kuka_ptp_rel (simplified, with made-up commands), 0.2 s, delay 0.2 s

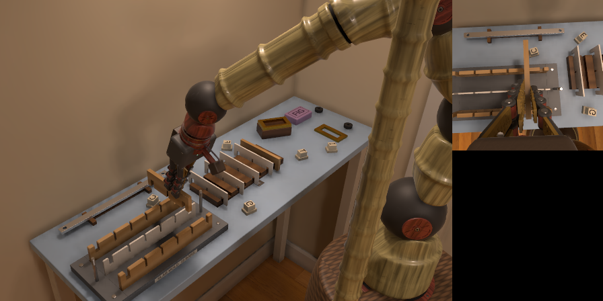R joints -55 -13 34 107 -21 36 50, 372 378 156, 35 12 -93, 35 -94 1, 9. Torso joints 138. Camera -440 662 834, 74 -37 -56, -44 -90 2

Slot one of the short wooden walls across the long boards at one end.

PTP_REL {A1 -4.76, A2 3.54, A3 -0.32, A4 -4.13, A5 -1.02, A6 2.33, A7 4.98}
GRIP(0.0)
